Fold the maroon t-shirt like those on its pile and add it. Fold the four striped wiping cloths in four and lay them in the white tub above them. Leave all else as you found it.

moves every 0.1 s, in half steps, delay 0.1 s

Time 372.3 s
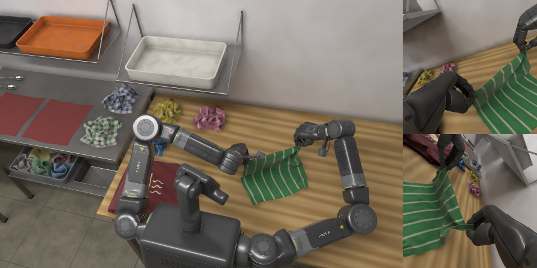C552 R573792458499598518417489554000t514547621i521558626m504551624r487549622l473551610e597775368 L515792441525597507501507400000t516456622i521443625m505445624r487448622l473446610e430727436

R481540556512502498500 L481538558504494500500
R481538556514502498500 L479538558506496500500
R481538558516502500500e488518526 L479538558506496500500
R481536560516502500500 L479536560506496500500
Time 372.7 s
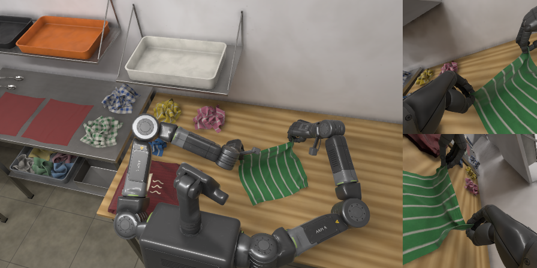C552 R569800469501596526417486555000t514547622i521558626m504551624r487549622l473551610e595779373 L512801453525596510504509401000t516456622i521443625m505445624r487448622l473446610e427732440

R481532560516502500500 L479532562508494500500
R481530560516502500500 L479528562508494500500
R481526562516502502500 L477524564508496498500e482520514
R481520564514502502500 L477520564506498498500e482518512
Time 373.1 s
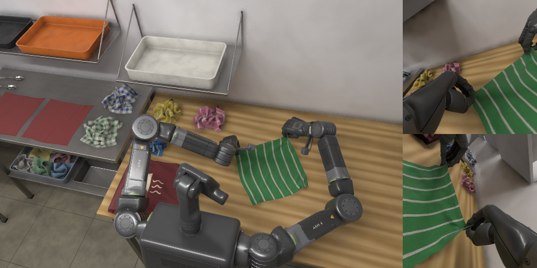C552 R566807482500593536418479554000t514547621i521558626m504551624r487549622l473551610e591783380 L508807465524596515507514401000t516456622i521443626m505445624r487448622l473446610e424737443

R483514554510502502500 L481514554506500500500
R487508540506502502500 L485506542
R494502520 L492500522
R496498506 L494498508502500500500
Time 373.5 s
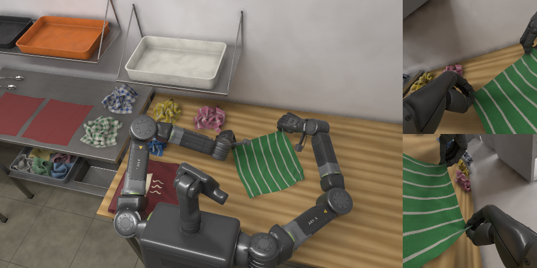C552 R563810492499591541419475553000t514547621i521558626m504551624r487549622l473551610e586785386 L505811475524595518507517402000t516456622i521443626m505445624r487448622l473446610e422739444

hold
R498496498502500500500
R498498498
hold
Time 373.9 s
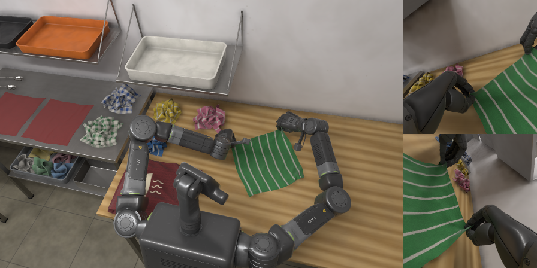C552 R562810493498591542419474553000t514547622i521558626m504551624r487549622l473551610e587785386 L505811476524595518507517402000t516456622i521443626m505445624r487448622l473446610e422739445

hold
hold
R500490490500500498500 L500488490
R502482480500498498500 L502480480502498500500
R506474468498494496500 L506472466502496500500
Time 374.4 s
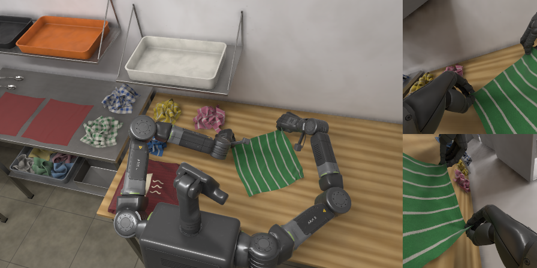C552 R563810492499591542419474553000t514547622i521558626m504551624r487549622l473551610e587785385 L505810475524595518507517402000t516456622i521443626m505445624r487448622l473446610e422738444

R509470458498492496500 L509470456502496500500
R511470452498492496500 L509472452502496500500e522476484
R511474450498492496500 L507476452502496500500
R511480448496492496500 L509480450502496500500
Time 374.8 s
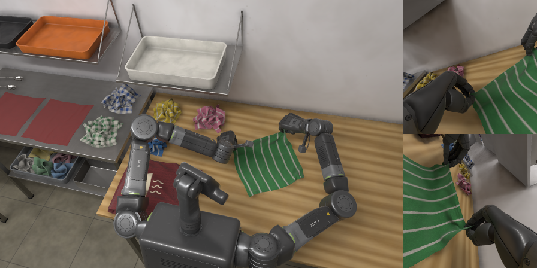C552 R565805484499591541416477549000t514547622i521558626m504551624r487549622l473551610e591783379 L507805467523595521510519402000t516456622i521443626m505445624r487448622l473446610e426734441

R509484448496492496500 L509484448502496500500
R511486446496492496500e519488464 L511490446504496500500
R511488444496492494500 L511490444504496500500
R511490444496492494500 L511492446504496500500
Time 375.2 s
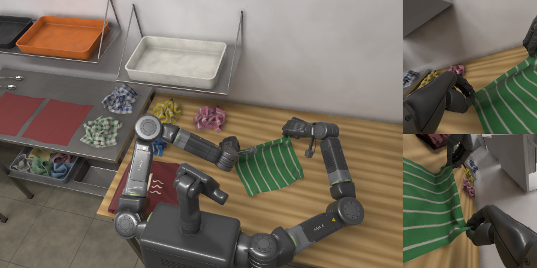C552 R567802474499592539413480545000t514547621i521558626m504551624r487549622l473551610e595781372 L510803457523595523513521403000t516456622i521443626m505445624r487448622l473446610e432731439

R511494446498492494500 L509494446504496500500
R511500448498492496500 L509502448504498500500
R509506446496492496500 L509508448504498502500e538522499
R509514446496494494500 L509514446504496502500e544540505
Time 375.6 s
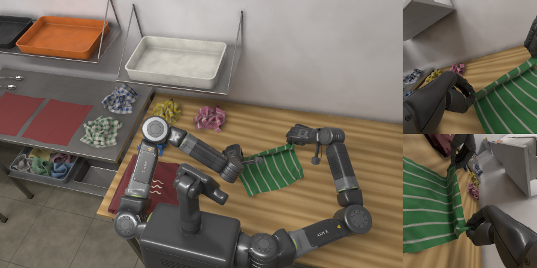C552 R570802464500592538410483541000t514547621i521558626m504551624r487549622l473551610e598781364 L512802447522594527515524404000t516456622i522443626m505445624r487448622l473446610e439732436

R509518448498494494500 L509520448506496500500e548552507
R509520448498492496500 L509520450506496500500e546550505
R509522450496492496500 L509522452506498500500e544554503
R509524452496494496500 L509526454504498500500e544556501
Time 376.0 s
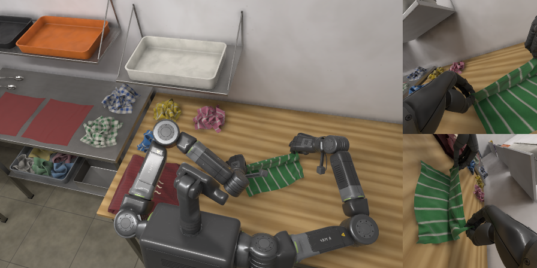C552 R572806454501593537408487537000t514547621i521558626m504551624r487549622l473551610e600781355 L515806438520593531517527405000t516456622i522443626m505445624r487448622l473446610e448742438

R509528454498496496500 L509530454506498500500e546562499
R509532456498496496500 L509532458506498502500e546564495
R509534460498496496500 L509532458506498502500e544562491
R507534460 L507534460504498500500
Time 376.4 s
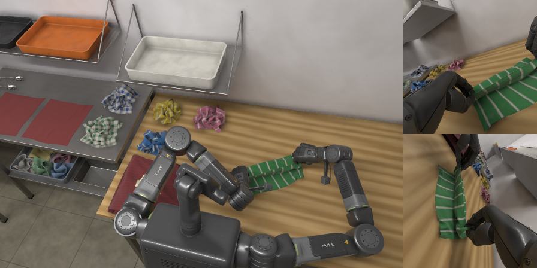C552 R574812446503593536407490534000t514547621i521558626m504551624r487549622l473551610e601781347 L517813429519592534518531407000t516456622i522443626m505445624r487448622l473446610e457754437

R507534460498498498500 L507534460504498500500
R507526464 L504528468504500500500e536510475
R506518474 L504520476
R502510486 L500508486502500500500
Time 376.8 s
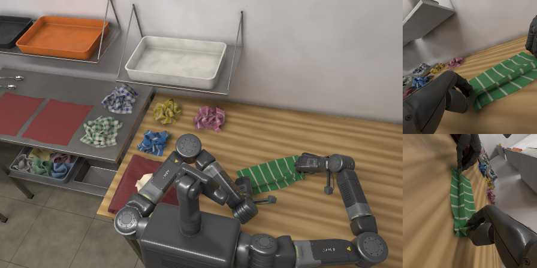C552 R576819439503594535406491533000t514547621i521558626m504551624r487549622l473551610e602781341 L519819422519591537518534408000t516456622i522443626m505445624r487448622l473446610e464758433

L498502494
hold
hold
hold
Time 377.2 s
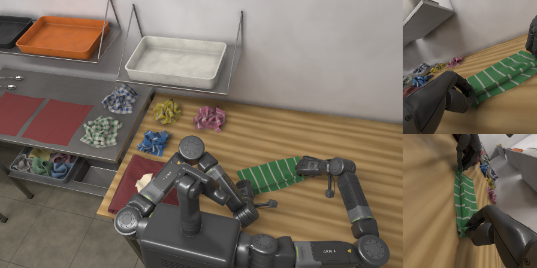C552 R576820438503594535406491533000t514547621i521558626m504551624r487549622l473551610e602781340 L519820421518591538518534408000t516456622i522443626m505445624r487448622l473446610e465758432

R500496498t503511495i499486495m500499499 L498498496496502500500t501488495i499511496
R502498496t502503499i499491497m500501500r500504500l499504500 L498498496492504498500t500497499i499506498m500501500r500496500l500496500e490508510
R504498496t501490502i499500498m500508501r500510500l500507500 L498496496490506498500t499507502i499499500m499496501r500492500l499492500e486514514
R504498496t501490503i499499499m500506502r500508500l500508500 L496496496492506498500t499510503i500498500e486520516
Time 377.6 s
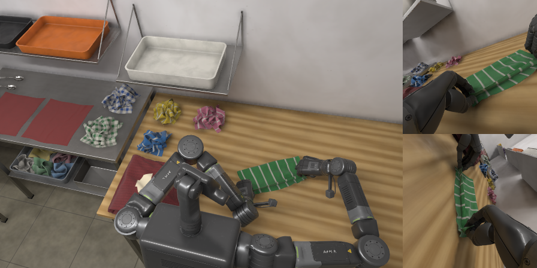C552 R577820438503594535406491533000t514545622i521558626m504553624r487553622l472554610e602781340 L519820421520592533516530406000t516457622i521443625m504444625r487445621l473443609e463759434

R504496496t501483503i500505499m500511502r500510500l500508500 L498496494492504498500t499514502i500493500m500493500r500492500l500492500
R504496494t500492501i500503500m500504500r500504500 L500498490492504498500t500507501i500497500m500498500r500497500l501497500e492522510
R504494492t500492500i500507500m500506500r500507500l500507500 L500496490490506498500t500506500i500495500m500495500r500495500l501495500e490522510
R504496490t500499500i500502500m500501500r500502500l500503500 L500498490490506498500t500502500i500498500m500498500r500498500l500498500e490522510
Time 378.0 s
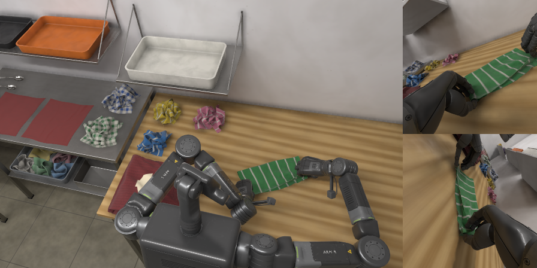C552 R578820437504594535406491533015t515531624i521561625m504562625r487562622l472563610e602780339 L519820419522594527514524404015t515469624i521438625m504438625r487438621l473436610e460763436

R502496490t500495500i500506500m500505500r500506500l500507500 L500498490490506498500t500505500i500495500m500495500r500495500l500495500e492516508
R504496490t500498500i500502500m500502500r500502500l500503500 L500498490492504500500t500502500i500498500m500498500r500498500l500498500
R504496490t500495500i500505500m500505500r500505500l500506500 L500498490492504500500t500505500i500495500m500495500r500495500l500495500
R504494492t500498500i500502500m500502500r500502500l500502500 L500496488492506498500t500502500i500498500m500498500r500498500l500498500
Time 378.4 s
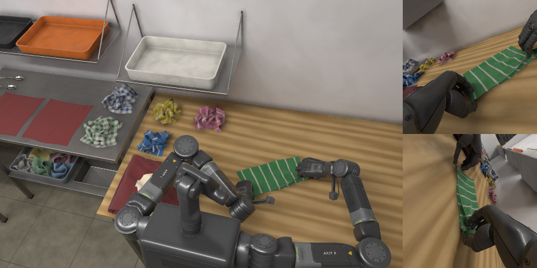C552 R580820435503594535406491533023t515528624i521566625m504566625r487567622l472569610e602780337 L520820417523595520511518402024t515472624i521434625m504434625r487434621l473432610e459766438

R506484490498504500500t500496500i500504500m500504500r500504500l500504500 L500488488492510498500t500504500i500496500m500496500r500496500l500496500
R508474490494510502500t500498500i500502500m500502500r500502500 L500478488492516500500t500502500i500498500m500498500
R508464490492518504500t500495500i500504500m500504500r500504500l500504500 L500468490492524500500t500504500i500496500m500496500r500496500l500495500
R506462492490524506500t500498500i500502500m500502500r500502500 L500466492492530500500t500502500i500498500m500498500r500498500l500498500
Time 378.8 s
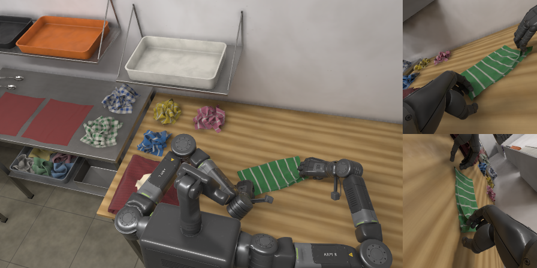C552 R582816433504595532408491539031t515524624i521570625m504570625r487570622l472573610e602779336 L521817415525596512500513401031t515476624i521430625m504430625r487429622l473427610e455764440

R502466496490530508500t500496500i500504500m500504500r500503500l500503500 L500468498494528498500t500504500i500497500m500497500r500497500l500497500
R496474500492534510500i500502500m500502500 L498474506496524498500
R494480504494538510500t500497500i500503500m500503500r500503500l500502500 L496478512498522498500t500503500i500497500m500497500r500497500l500497500
R490480506494538510500t500498500m500502500l500502500 L496480518500522500500e458484517
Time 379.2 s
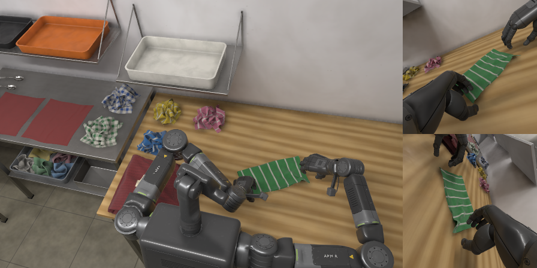C552 R582811433505597525420489559038t515520624i521573625m504573625r487574622l472576610e602777333 L521812415527596505483510402038t515480624i521427625m504427625r487426622l473424610e448761444

R488480508494538510500t500498500i500502500m500502500r500502500l500502500 L496480522500522500500t500502500i500498500m500498500r500498500l500498500e456486517
R486482508494536510500t500498500i500502500m500502500r500502500l500503499 L496480526500522498500t500502500i500498500m500498500r500498500l500498500e452490517
R486486508494538510500 L494484528498522498500e448496519
R484484508494538510500t501497500i500502500m500502500r500502500l500502500 L496484532498522498500t500502500i500498500m500498500r500498500l500498500
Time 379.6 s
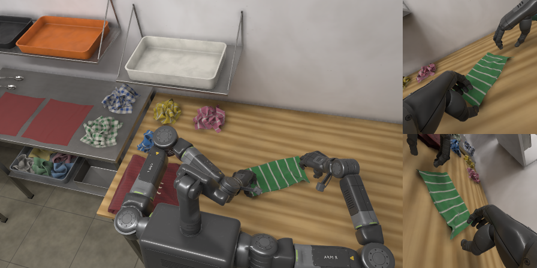C552 R580808435504598519439487578042t514518624i521576625m504576625r487576622l472578609e602776333 L520808420528596500468510406042t514482624i521424625m504424625r487424622l473422610e438759447

R482486508494538510500 L496486534498522498500
R482486510496538510500i500502500m500502500r500502500l500502500 L495486536500520498500t501503500i500498500m500498500r500498500l500498500
R482488510494538510500 L495488536500520498500
R480490510494538510500t500498500i500502500m500502500r500503500l500502500 L497488536500522498500i500498500m500498500r500498500l500498500
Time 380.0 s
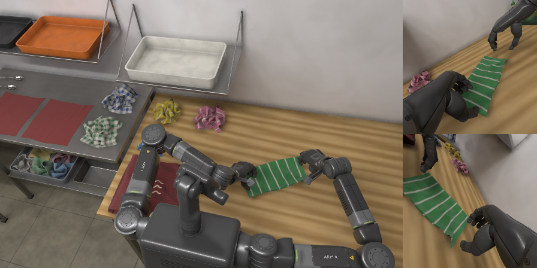C552 R577806436501599514462487592047t515516624i521578625m504578625r487578622l472581609e602776334 L520806427529596495455509411047t515484624i521422625m504422625r487422622l473420610e428760450

R480492508494538510500 L500490534498522498500t500502500r500498500
R480494508494536508500e502496514 L500492532498520500500
R486494504496524506500 L500496520500512500500
hold
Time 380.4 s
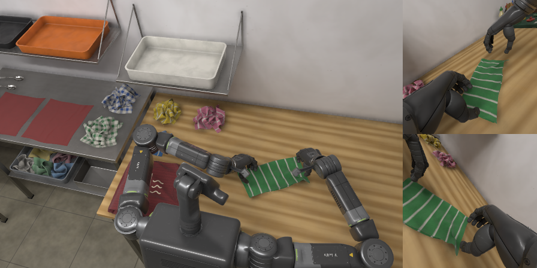C552 R573805438499599511484489598049t515515624i521579625m504579625r487580622l472582609e602775337 L520805433528596491444509418050t515486624i521421625m504421625r487420622l473419610e420761451

R498498498
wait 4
R496498500
hold
hold
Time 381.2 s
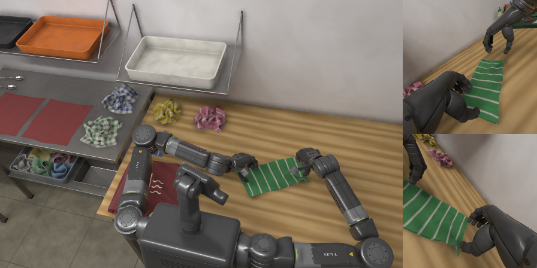C552 R573805438498599510485489598050t515515624i521579625m504579625r487580622l472582609e602776337 L520805433528596491444509418050t515486624i521421625m504421625r487420622l473419610e420761451

hold
R488498496500506500500i500501500m500501500 L504498506500508500500i500499500m500499500l500499500
R476498492500516502500t500499500i500502500r500501500l500501500 L512498516500514500500t500501500i500498500r500499500l500498500
R462498487502526506500m500501500 L522500530500522500500m500499500
R454498483504534508500t500498500m500502500r500502500l501502500 L527500536500528500500t500502500m500498500r500498500e496504500
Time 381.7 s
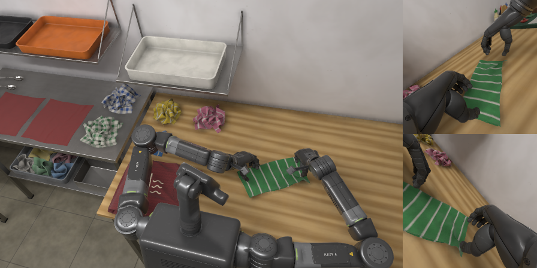C552 R569805437498599511495489599051t515514624i521580625m504580625r487581622l472583609e602776337 L522805436527596489437509423052t515486624i521420625m504420625r487420622l472417610e419763451

R452500483504538508500i500501500 L529500538500530502500i500499500e500504500
R452502483502540508500t500498500i500501500l500502500 L529500538500532502500t500502500i500498500m500498500r500498500l500499500e506508500
R454504485502538508500l500501500 L528502534500532500500e508516502
R456504487502540508500t500498500i500502500m500501500r500501500l500501500 L528504532500532500500m500499500l500498500e512514500
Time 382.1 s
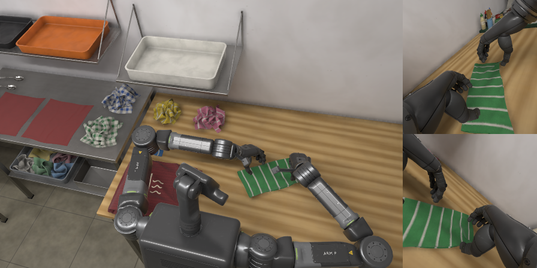C552 R560806434495599514521487597054t515512624i521581625m504582625r487582622l472585609e602776339 L528806444522596483422507438055t515488624i521418625m504418625r487418621l472416610e420764451

R460504489502538508500 L524504528502530500500t500501500r500499500
R462504489502540508500t500498500i500502500m500502500r500502500l500501500 L522504524502530500500t500502500i500499500m500498500r500498500
R466508490502540508500 L520508522502532500500
R468508492504540508500t500498500i500501500m500502500r500502500l500501500 L520508520500532500500i500498500l500499500
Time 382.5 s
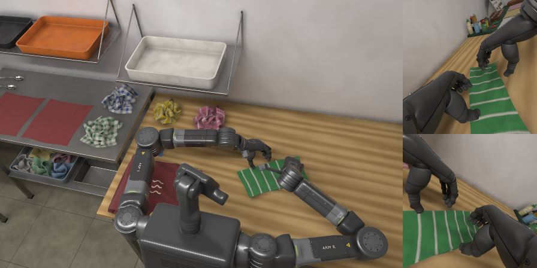C552 R553807432494598517547488587058t515510624i521583625m504583625r487584622l472586609e601779349 L533808449518596479410507456058t515490624i521417625m504416625r487416621l472414610e423767451

R472510492504538510500t500499500i500501500l500501500 L518508518500532500500t500501500
R474510494502538508500t500498500i500502500m500502500r500502500l500502500 L516510514502532500500t500501500i500498500m500499500r500499500l500498500
R476510494502538508500t500499500l500501500 L514510512502532500500t500501500
R478510496502538508500t500498500l500501500 L512512510502532500500t500502500i500498500m500498500r500498500
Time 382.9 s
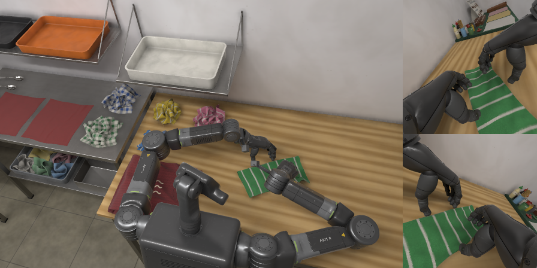C552 R548810431493598521569490572061t515509624i521585625m504585625r487586622l472588609e599782360 L537810452512596476403507477061t515491624i521415625m504416625r487415621l472412610e430773450

R482512496502538508500t500499500i500501500 L510512508500530500500
R484514496502538508500t500499500i500501500m500501500r501501500l500501500e481506552 L510512504502530502500t500502500m500498500r500498500l500499500
R486516498502536508500t500499500e485492546 L508514502502530502500
R492516500502532506500e489484536 L506516498502526500500
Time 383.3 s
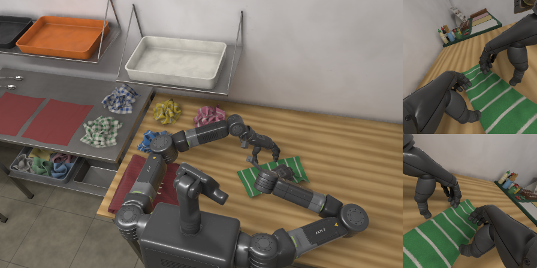C552 R546813431493597524585493552063t515508624i521586625m504586625r488587622l472589609e595784370 L539813454506597475400505497064t515493624i521414625m504414625r487413621l472412609e437777448

R494524502502522504500e494486520 L502526496500516500500
R494532504e498488506 L502532492
R496536502e502490498 L500534492
R498534502e500498498 L498534492
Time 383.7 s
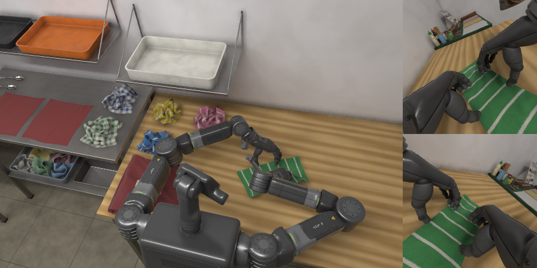C552 R545819431494596526590494543064t515507624i521586625m504586625r488587622l472589609e594781373 L540819453504596474400505505064t515493624i521414625m504413625r487413621l472412610e439781447

R498524502 L498526496
R498518500 L498518498
R498510498 L498510498
R498506498t500502500i500498500m500498500r500498500l500498500 L496508498t500497500i500502500m500503500r500502500l500500499
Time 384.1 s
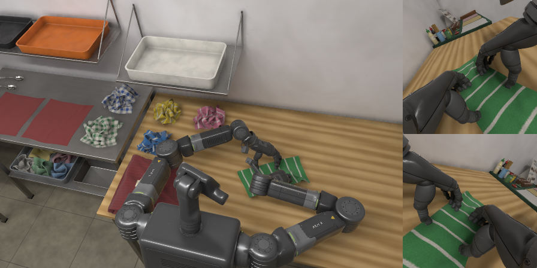C552 R545823432494596526590494543064t515507624i521586625m504586625r488587622l472589609e595782373 L540823452504597474400505504064t515493624i521414625m504413625r487413621l472412610e439783447

R498506498t500506500i500496500r499493500l500493500 Lt500494500i500503500m500502500r500506500l500505500
Rt500512500i500493500m500497500 Lt501487500i499507500m500503500l500505500
Rt501520498i499490499m500495499r499493500l500496500 L498508500500500498500t501479498i499510499m500505499r500506500l500503499
R498506498498500498500t501522497i499489499m500493499r500494500l500497500 Lt501477497i499511499m500507499r500505500l499501498
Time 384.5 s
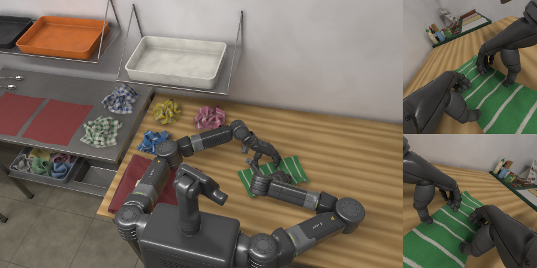C552 R545823432494596526590494543049t516517624i521579625m504583625r488583622l472582609e595782373 L540823452504597474400505504050t516484624i521421625m504417625r487418621l473419611e439783447

Rt500514498m500493499r500491500l500495500 Lt500485497i500508499m500507499r500507500l499504498
Rt499504500i500495500m500493500r499489500l500492500 Lt500495500i500505500m500507500r500509500l499506499
Rt499498501r499499500l500492500 Lt499502501r500510500l500507500
Rt499496501m500496500r499499500l500494500 Lt499504502m500504501r500510500l500506500
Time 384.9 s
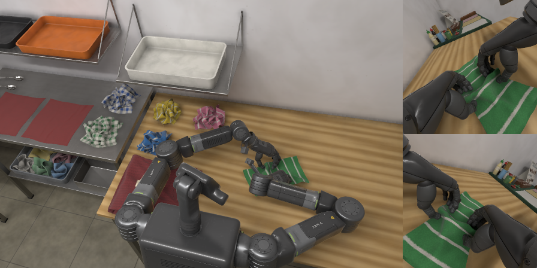C552 R545823432495597526590493543028t516529623i520571624m504575625r488578621l472574609e594782373 L540823452506597475400507505028t516470622i520429625m504425624r488424621l472425609e439784447

Rt499496501l500495500 Lt499504501r500506500l500505500
R498504498500500502500t500496501 Lm500502500r500500501
Ri500500501r499500501 Lm500502500r499500500l500503500
Rt500496501i500501501m500499501 Lt500504501m500501500r500499500l500501500
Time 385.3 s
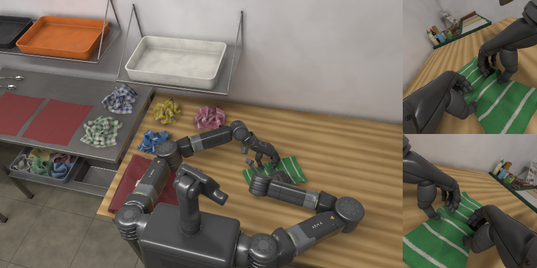C552 R545823432495596526590493543030t516527624i520570625m504573625r488578621l472569609e594782373 L540823452506597475400507505030t516473623i520429625m504427625r488427621l472431609e439784447

Rt499493501i501504501m500501501l500505500 Lt499507501i501497501m500498500r499497500l500496500
Rt499492501i501505500m500503501r499499500l500508500 L496506502500500500500t499509501i501495501m500497500l500492500
R496506496500500500500t499492500i500505500m500503500l500509500 Lt499510501i500495500m500496500r500497501l500491500
Rt499495500i500501500m500501500r500496500l501503500 Lt499507501i500499500m500500501r500500501l500496500
Rt499495501r500495500 L494506500498500500500t498507501
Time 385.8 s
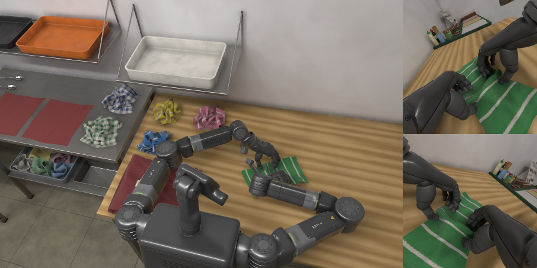C552 R545823432496596527590492543038t516522624i521576625m504575625r488578621l472578610e594782373 L540823452506597475400507505037t517476624i521425625m504424625r488424621l472423610e439784447

R496504496500500498500t499497501l500496500 L494506500t498502501i500504500m500504500r500504500l500503500
Rt499505500i500496500m500499500r499493500l500495500 L494506500500500498500t499495500i500503500m500501500r500506500l500505500
Rt500514497i500492498m500496499r499494500 Lt500487498i500506499m500503499l500505500
R498506498500500498500t501520495i499489498m500494499r500495500l500497500 L496506502500500498500t501480495i500509498m500505499r500504500l501504500
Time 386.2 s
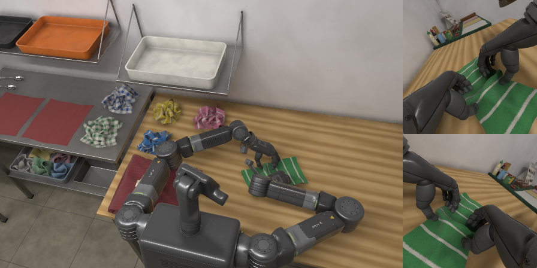C552 R545823431496596527590491543035t516524624i521573625m504574625r488573621l472573610e594782374 L540823452507596474400508505033t516475624i521428625m504427625r488428622l472426610e438785447

Rt501518495i500490498m500494499r500495500l500497500 L498506500500500498500t500481495i500510498m500506499r500504500l501503500
R496504496500500498500i500493499m500494499r500494501l500496500 L496506500500498498500t501487496i500508498m500506499r499505500l500504500
R494504496500498498500t500506498i500495499m500495499r500494500l500495500 L494504500500498496500t500493498i500506499m500505499r499505500l500505500
R494504496500498496500t500504499i500496499m500495499r500498500l500495500 Lt500495499i500505499m500504499r499506500l500505500
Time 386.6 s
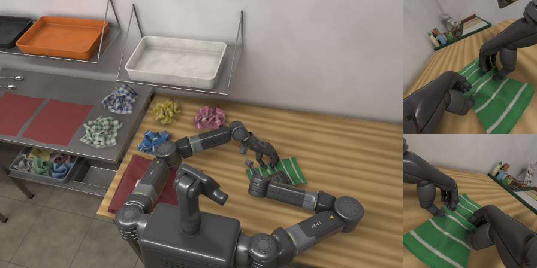C552 R545823431498596528590489543006t517543619i521561623m504567624r488570622l472569610e594783374 L540823452509596475401511505005t517455619i521438623m504433624r488431622l472431610e437785447

R496504496500500498500r499497499 L494506502498500498500m500504499r500506500
R496504496502500498500t500504499i500496499m500497500l500497500 L494506502498500498500t500495499i499505499r500503499l500503500
Rm500497500r499498500 Lt500495498i499506499m500503500r500504499l500503500
Rt500505499i500495499l500498500 Lt500494498
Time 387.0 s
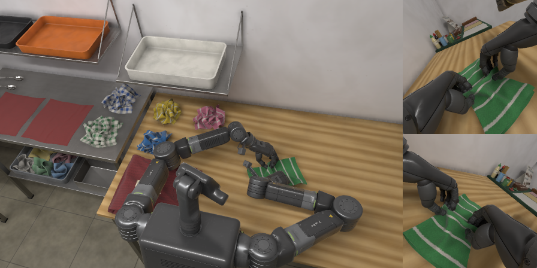C552 R545823431500596529589487543002t517545619i521560623m504563623r488569621l472565610e593783375 L540823452512596474401514505002t517454620i521439624m504437623r488433622l473435610e436787448

Rl500498500 L494504502t500495498m500503500r500502499l500502500
Rt500506499i500494499m501497500l500498500 Lt500493498i500507498m500503499r500502499
Rt500506498l500498500 Li500508498m500504499l500502500
Ri499493498m500496499
Rt500508497i499492498m500496499l500498500 Lt500492496
L496504504i500509497m500504499l500501500
R498504496m500496499
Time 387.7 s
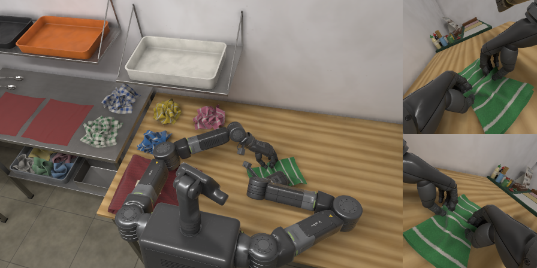C552 R545823431501596529589486543001t517545620i521560624m504561624r488569621l472561610e593783375 L540823452512596474401514505000t517454620i521439625m504438624r488435621l472439610e436787448

Rm500495499l500499500 Lt500492497
Rt500509496i500491497r500498500
Rl500499500
Lm500504499
hold
Rr500498500
R498498496e500492500 L494498504i499510497l500501500e498492502
R498486498e502476502 L494486504e498484504
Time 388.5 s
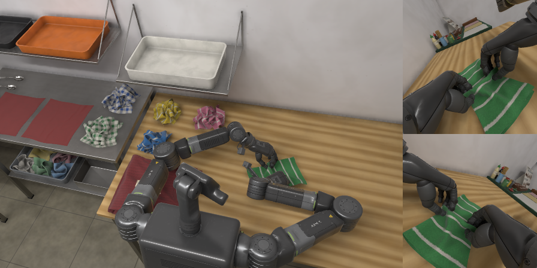C552 R545823431501596529589486543000t517545621i521559625m504561625r488568621l472559610e594783375 L540823452512596474401513505000t517454620i521439625m504438624r488436621l472440610e436786448

R498474500r500498500e502462502 L494472504500498502500
R498464500t500510496r500498500l501499500e502454502 L496464502t501491496m500504499
R498462498498498500500e504450498 L496460502500498500500
R498462500m500496498r500498499e504452498 L496464502500498500500
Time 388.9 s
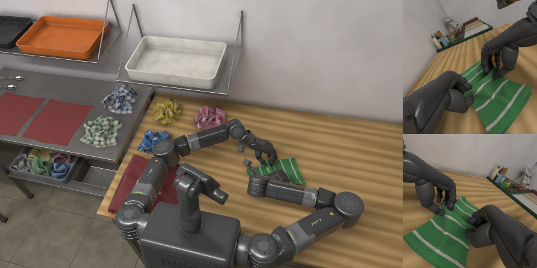C552 R545818431500596529589487543000t517545621i521560625m504560625r488565621l472558610e594774375 L539818453511596474401512504000t517454621i521439625m504439625r488436620l472441610e436782448

R498470502e504460496 L496470502
R498482500i499490497 L498482502502498500500m500504498l500501500
L498492500
hold
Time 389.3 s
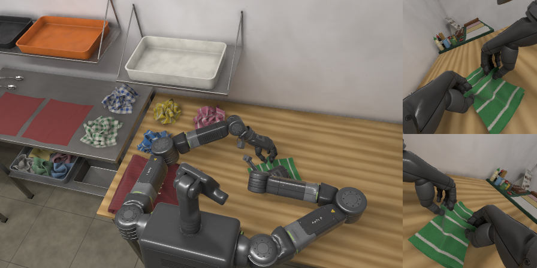C552 R545814432500596528589487544000t517545621i521560625m504559624r488563620l473558610e594769375 L539814454511596474401512503000t517454621i521439625m504440625r488436620l472441610e436780448

Rm500496499l500499500 Li500511497
Rt500511496
Lt500490496
Ri499490496m501495498
Rt500511495i499489496 Li499511496
Rl500499500
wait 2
